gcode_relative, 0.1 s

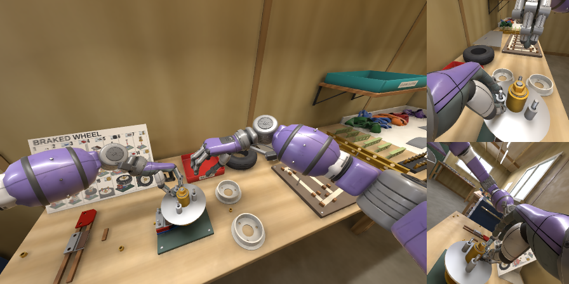R 475 40 1064, -12 52 -85, -23 82 53, 26, tips 15 26 124, 24 67 125, 6 68 125, -10 40 66. L 481 136 963, -34 -44 -83, -78 63 -2, 9, tips 15 -32 124, 24 -56 126, 6 -57 125, -10 -43 56. Base. Head 1 33. Camera 160 2 1373, 84 2 -54, 2 -100 0

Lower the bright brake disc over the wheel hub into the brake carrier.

T1 G91 G1 X0.0 Y0.0 Z0.0 A0.0 B0.0 C0.0 S25.7
T2 G91 G1 X0.9 Y1.0 Z-8.0 A0.0 B0.0 C0.0 S0.0
